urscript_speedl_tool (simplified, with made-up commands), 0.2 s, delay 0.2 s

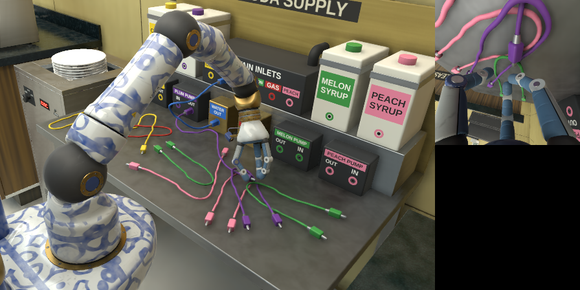R 139 598 906, 19 86 -47, 95 -4 30, 21, tips 0 -36 147, 8 5 146, -8 5 146. Base. Camera 648, 2 49 87, 100 -4 0

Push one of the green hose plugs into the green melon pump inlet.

speedl(in_tool([-0.237, 0.030, 0.093, -0.06, -0.01, -0.07]), a=5)
rq_move(217)
set_thumb([0.000, 0.000, 0.000])
set_index([0.000, 0.000, 0.000])
set_middle([0.000, 0.000, 0.000])
set_base([0.000, 0.000, 0.00])
